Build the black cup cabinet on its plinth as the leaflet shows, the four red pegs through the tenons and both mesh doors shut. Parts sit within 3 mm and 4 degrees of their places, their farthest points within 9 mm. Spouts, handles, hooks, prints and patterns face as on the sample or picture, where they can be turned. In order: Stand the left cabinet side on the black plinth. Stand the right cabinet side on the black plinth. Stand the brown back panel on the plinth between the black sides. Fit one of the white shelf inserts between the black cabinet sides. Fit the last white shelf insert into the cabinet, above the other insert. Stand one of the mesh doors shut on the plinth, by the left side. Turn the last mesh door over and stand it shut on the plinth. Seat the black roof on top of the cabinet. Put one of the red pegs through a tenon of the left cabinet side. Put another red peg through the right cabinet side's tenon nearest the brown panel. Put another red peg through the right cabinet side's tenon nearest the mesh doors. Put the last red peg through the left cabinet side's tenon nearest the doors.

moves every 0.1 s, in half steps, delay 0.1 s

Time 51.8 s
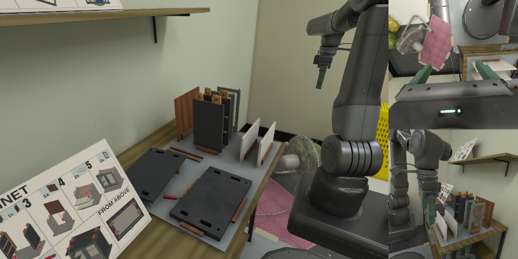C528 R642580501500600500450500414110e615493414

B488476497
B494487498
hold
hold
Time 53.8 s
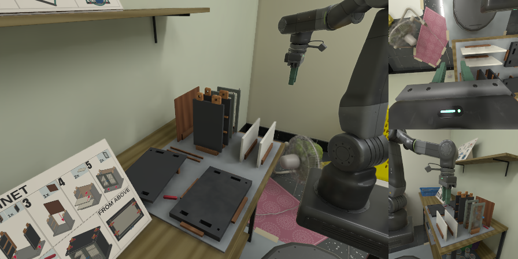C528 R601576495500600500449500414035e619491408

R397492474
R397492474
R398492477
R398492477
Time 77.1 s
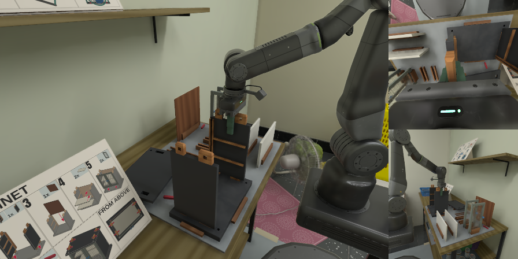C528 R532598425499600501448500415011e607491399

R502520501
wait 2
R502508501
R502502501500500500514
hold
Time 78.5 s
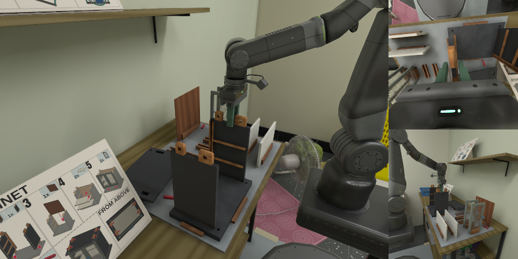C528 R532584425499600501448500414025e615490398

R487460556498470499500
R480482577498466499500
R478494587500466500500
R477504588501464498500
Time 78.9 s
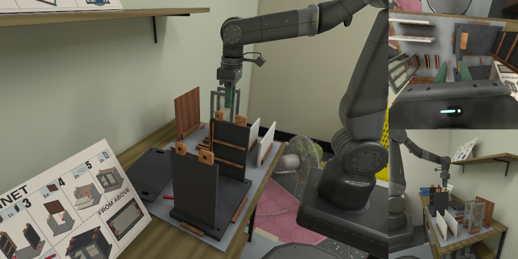C528 R529575436499600500465499406029e611491400

R474512589503464499500
R472516589502464501500
R473516587500464500500
R473516587500466500500
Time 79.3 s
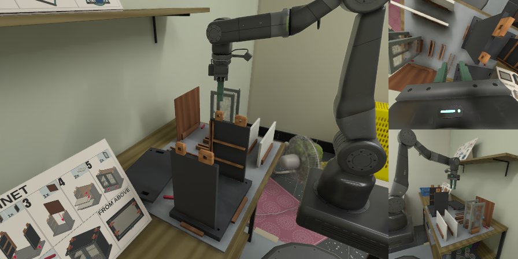C528 R523578458500600500495500400029e595495410

R473516587502466501500
R474516585502464501500
R474516585502464501500
R476516586502464501500
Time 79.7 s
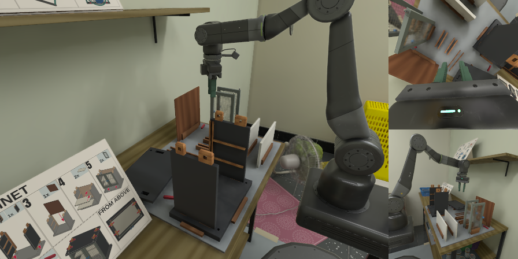C528 R516582478500600500522500403029e583501421

R476514586502464501500
R474514585502466501500
R474514585500466500500
R474510585500464500500
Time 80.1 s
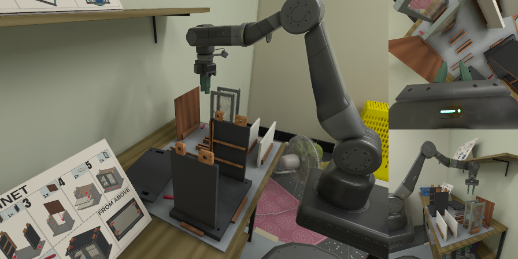C528 R510585497500600500548500412029e573510434

R474504585502464501500
R474500585502464501500
R474498585502466501500
R475496579502466501500
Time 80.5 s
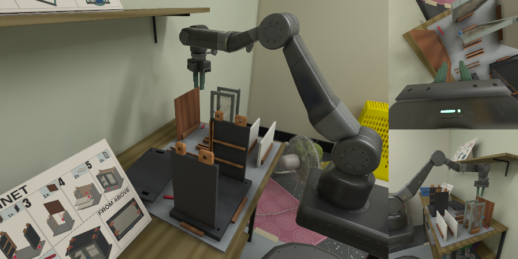C528 R505586514500600500568500426029e565520444

R477492569499466502500
R484498548499474502500
R494508528502482501500
R498504508502490501500
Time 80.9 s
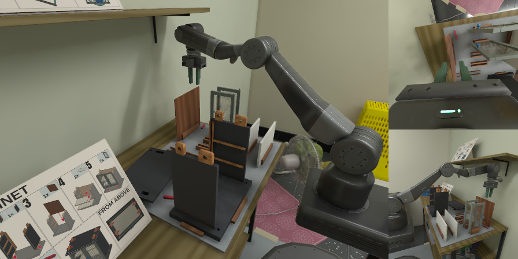C528 R500586530500600499583500445029e557538457

R500500500
hold
hold
hold
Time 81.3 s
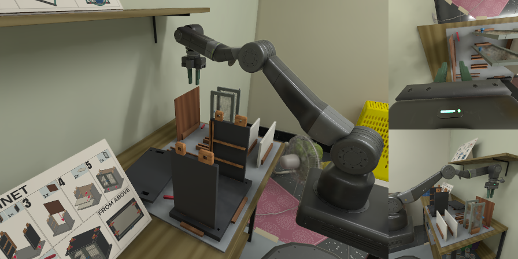C528 R500587531500600500586500448029e556540458

hold
R501498494
R501496494
hold
R502498496
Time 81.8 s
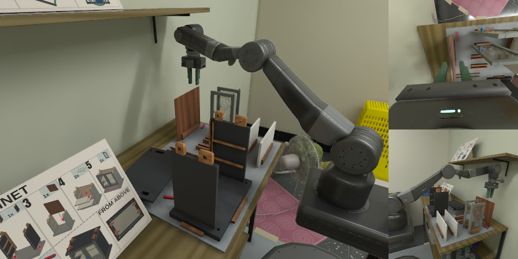C528 R499587531500600500586500448029e556539458

R502500496
hold
R501508498
R497524501499500497500
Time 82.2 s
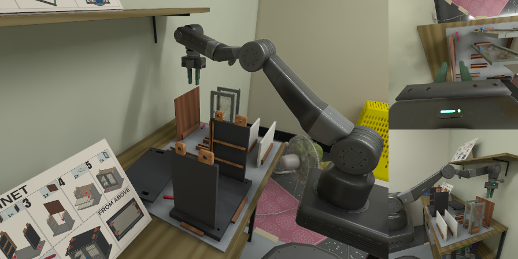C528 R499588531500600500586500448029e556539458

R497542503500500496500
R497558501
R501556498
R503544497
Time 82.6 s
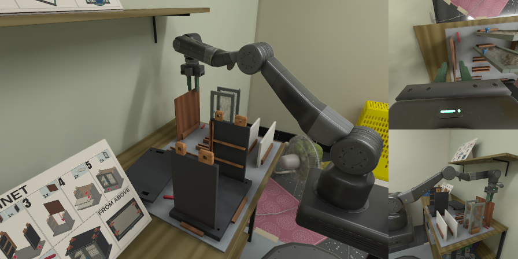C528 R499599532502600500586498448029e555541459

R503528497
R501510498
R501500498
hold
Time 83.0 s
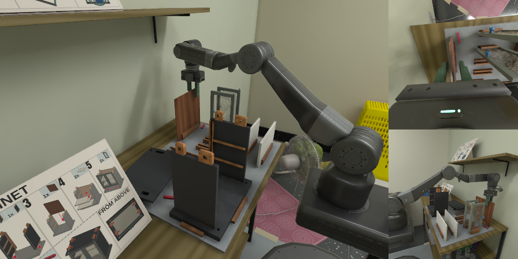C528 R499603532502600500586498448029e555541459

R501498498500500500470
hold
hold
R502498496
hold
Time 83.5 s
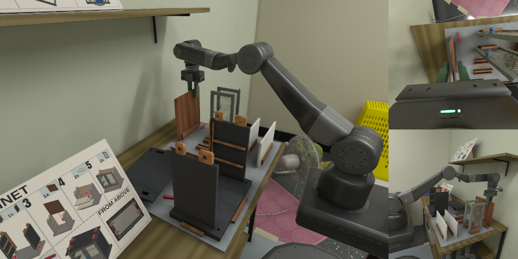C528 R499603532502600500586498448003e555541459

hold
hold
hold
R501468498
R501438498
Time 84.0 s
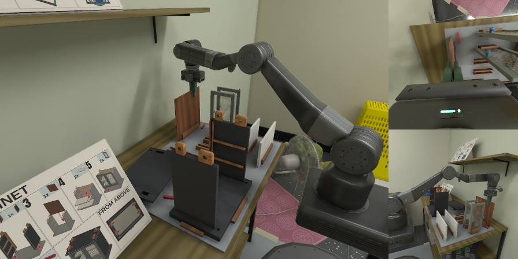C528 R499601532502600500586498448003e555541459

R501420498
R501420494
R506448472501500503500
R514484447
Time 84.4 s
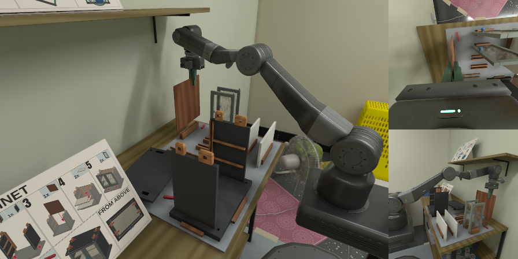C528 R499587531501600500586499448003e554543459

R518494433502500505500
R519498421502500505500
R523498407502500505500
R525494399503500503500
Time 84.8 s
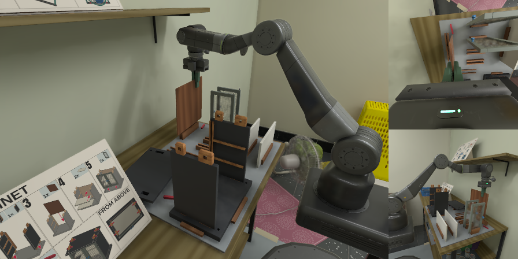C528 R503586512497600502586503448003e566518442

R523486398501500503500
R519476401501500503500
R515464406
R512452408499500502500
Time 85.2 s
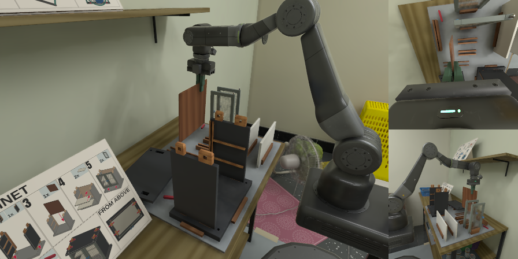C528 R507582491495600504585506448003e577505427

R505444412
R502440415
R501438417
R500436419498500499500
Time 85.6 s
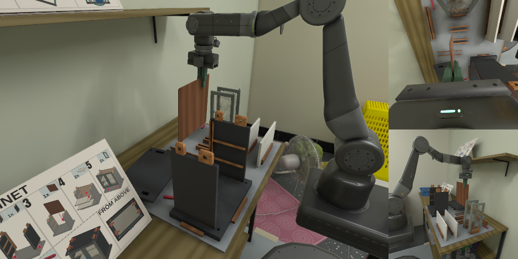C528 R508569472495600504585506448003e585499416

R500434419
R498436418498500499500
R498436418498500499500
R498436420498500499500
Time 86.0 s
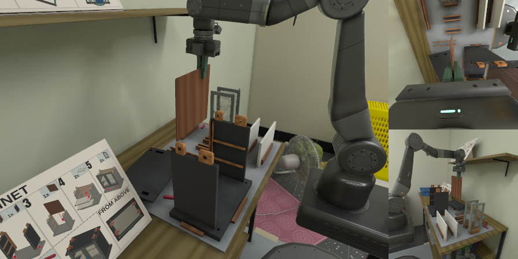C528 R507555453496600503585505448003e591496408

R500436419498500499500
R500436419498500499500
R501438417496500498500
R505446414497500497500
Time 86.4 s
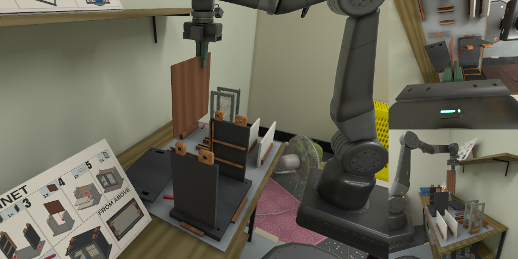C528 R507541435497600502585503448003e594494402

R508456416497500497500
R508484435497500497500
R507514461
R505518485
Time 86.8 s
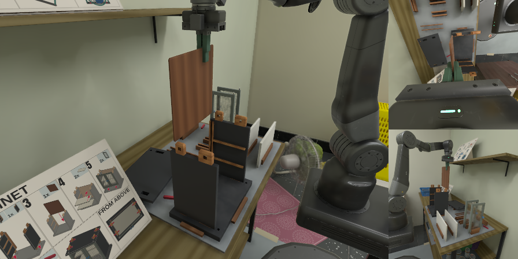C528 R508538421500600501586500448003e597493399

R503506497
hold
hold
hold
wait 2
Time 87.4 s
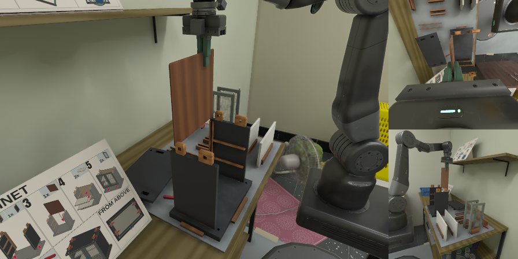C528 R508539420500600501586500448003e597493399

R503500503
hold
R504498502
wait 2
R501506498
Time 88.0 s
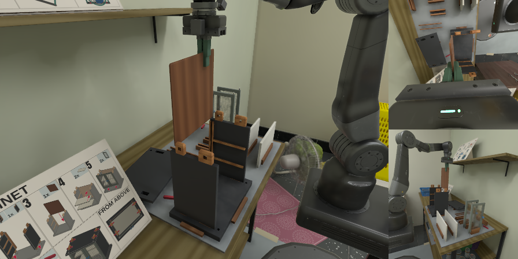C528 R508539421500600501586500448003e597493399

R502516496
R502520496
R503516499
R503508499498500499500
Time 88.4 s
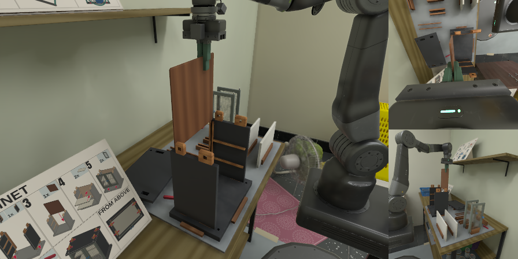C528 R508543420500600501586500448003e597493399

hold
R502500501
hold
R504502500
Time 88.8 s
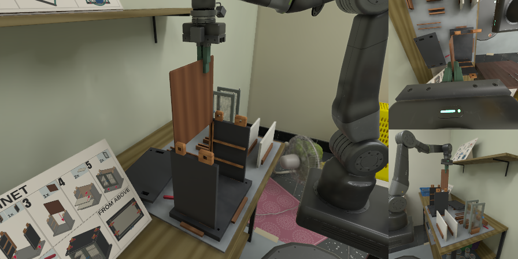C528 R508544420501600500586500448003e597493399

R503520499
R503542499
R502562501
R504572502
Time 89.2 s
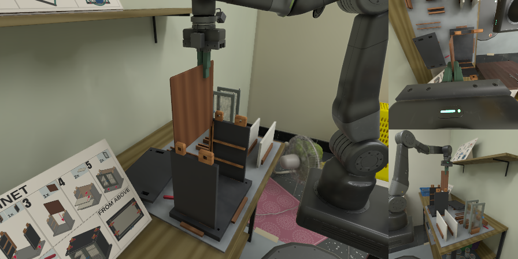C528 R508551420500600500586500448003e598493399

R504576502
R502576501
R503578499
R503578499
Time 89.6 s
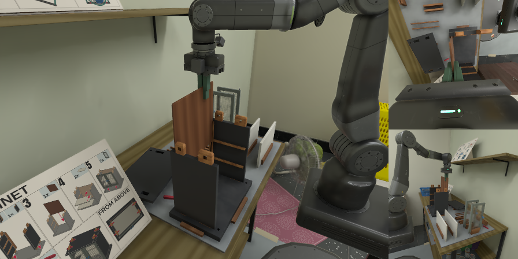C528 R508568421501600500586500448003e596494399

R502576501
R502574501
R504572502
R504566500
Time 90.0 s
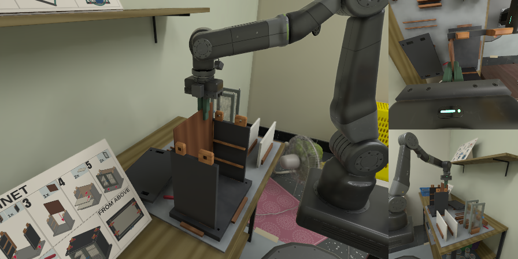C528 R508586421501600500586500448003e591495399

R503550499
R503534499
R502524501
R502520501
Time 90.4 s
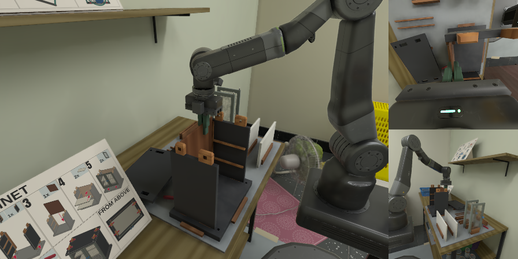C528 R508596421501600500586500448003e588496399

R502510501
hold
hold
R502498501
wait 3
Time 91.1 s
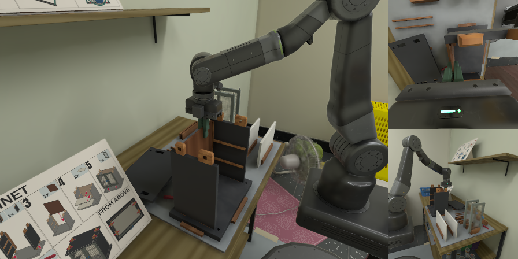C528 R508598421501600500586500448003e587496399

R503500499500500500519
hold
R503502499
hold
R502490501
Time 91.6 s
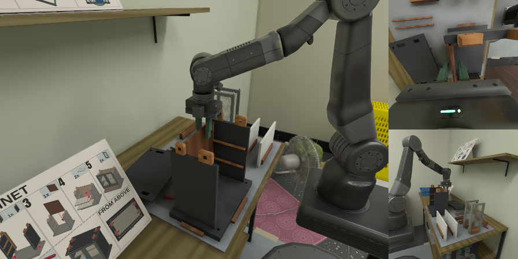C528 R508599421501600500586499448022e587497399

R502464501
R502442501
R502428501
R512424508503500499512
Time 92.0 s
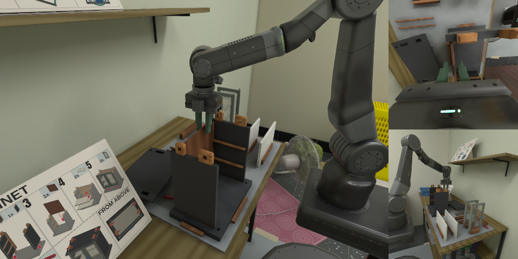C528 R508590421501600500586500448022e591495399

R535430525509500495500
R558442542515500491500
R574458554516500490500
R582478560513500491500
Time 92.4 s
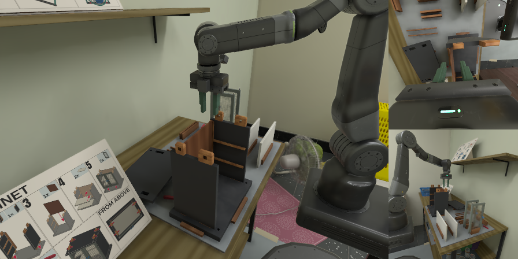C528 R515577426504600506586500448034e598493399

R583504563513500491500
R581524562515500491500
R581536559515500491500
R580540557515500491500
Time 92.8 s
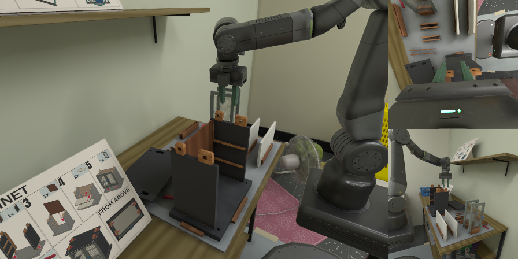C528 R535578441511598518585500448034e611491400

R578542556515500491500
R577544553515500491500
R577544553515500491500
R577546553512500492500
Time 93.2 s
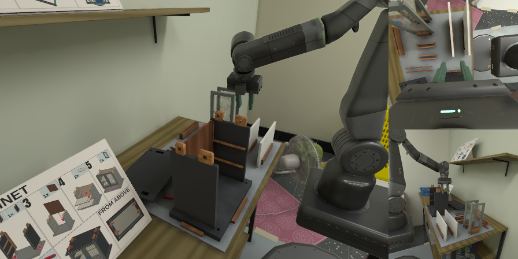C528 R552587453517594528585500448034e615490400

R576546555512500492500
R576544555515500491500
R577546553515500491500
R575548552515500491500
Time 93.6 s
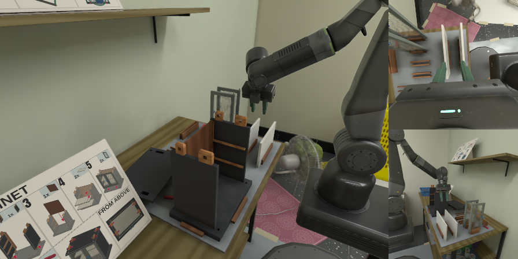C528 R569597466523590538585500448034e615490401

R571550551515500491500
R561550544514500493500
R541548530511500494500
R521538516509500495500
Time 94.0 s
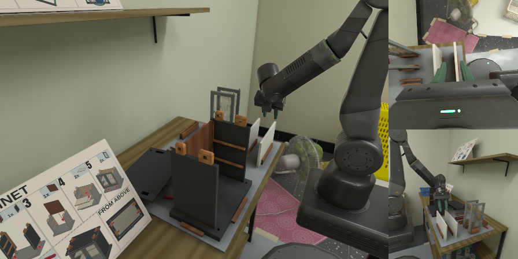C528 R584608476528584546585500448034e609491407

R508518506
hold
hold
hold
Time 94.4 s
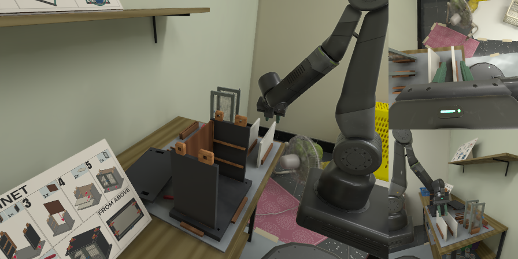C528 R585612477529582549585500448034e607492409

hold
hold
R498500499
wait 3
R499518497
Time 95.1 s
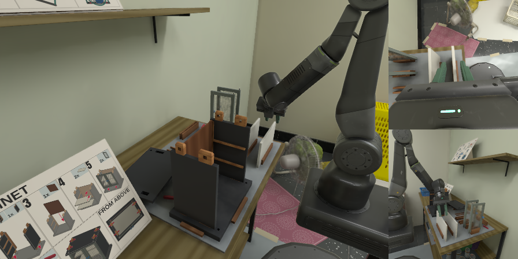C528 R585612477529582549585501448034e607492409

R500538496
R501552498498500499500
R501560498
R501554498
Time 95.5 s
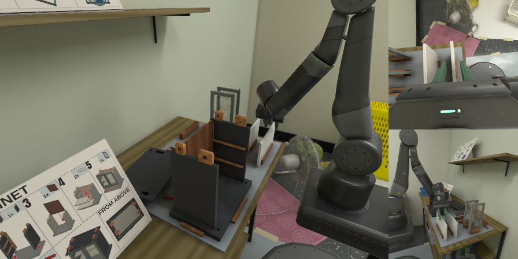C528 R585623477529583548585500448034e597495417

R501540498
R501520498
hold
hold
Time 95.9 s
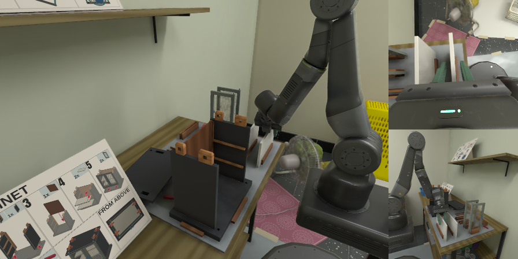C528 R585629477529583548585500448034e592497421

R500500500500500500466
R500500500
hold
hold
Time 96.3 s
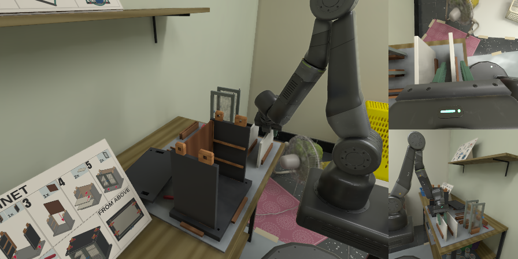C528 R585629477529583548585500448021e592497421

hold
hold
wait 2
R502474501
R502450501
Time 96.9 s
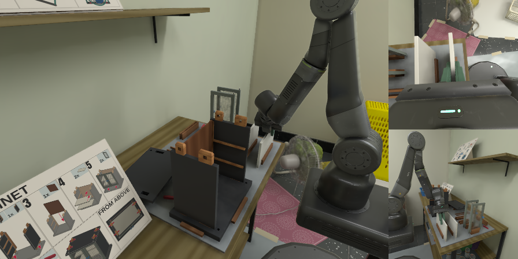C528 R585629477529583548585500448008e592497421

R503436499
R499432493501500503500
R493450459507502510500
R487472423511504518500
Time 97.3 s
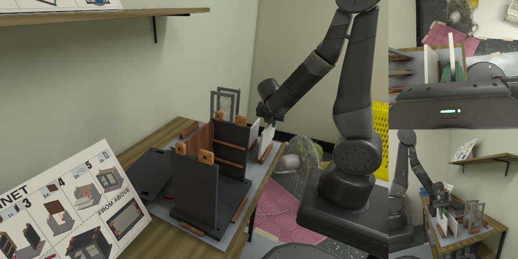C528 R585616477529583548585501448008e604493411

R485486403512504521500
R484494396510504520500
R484500398510504520500
R482502401510504522500
